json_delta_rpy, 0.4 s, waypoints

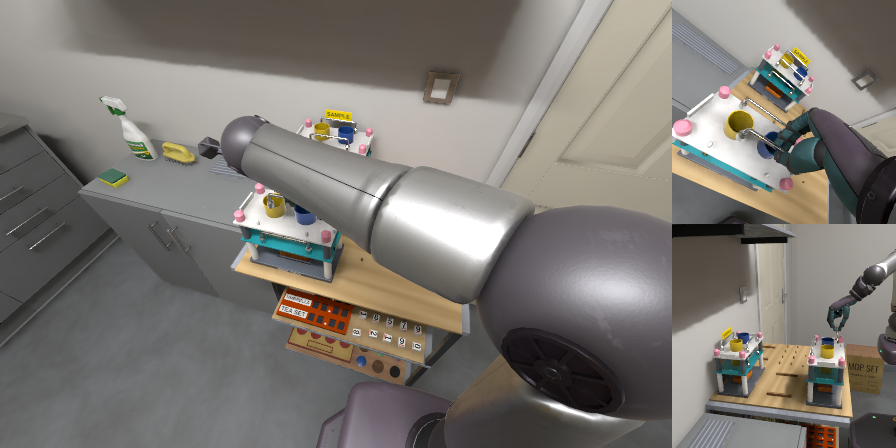R 401 386 1119, 3 0 -100, 100 0 3, 2, tips 15 38 125, 24 56 125, 6 56 126, -10 43 56, -22 42 51. Base. Camera 16 178 1517, 64 19 -75, 28 -96 0

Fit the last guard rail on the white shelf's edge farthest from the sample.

{"arm": {"position": {"x": -20.9, "y": 35.5, "z": -26.0}, "rotation": {"roll": 0.1, "pitch": 0.1, "yaw": -0.5}, "grip": 0.00, "thumb": {"thumb_x": 0.8, "thumb_y": 12.8, "thumb_z": -4.5}, "index": {"index_x": -1.3, "index_y": -5.5, "index_z": -1.9}, "middle": {"middle_x": -0.9, "middle_y": -6.3, "middle_z": -2.8}, "ring": {"ring_x": -0.1, "ring_y": 0.3, "ring_z": -0.1}, "little": {"little_x": 0.8, "little_y": -0.8, "little_z": 0.9}}, "base": {"forward": 0.0, "left": 0.8, "turn_left": 0.0}}
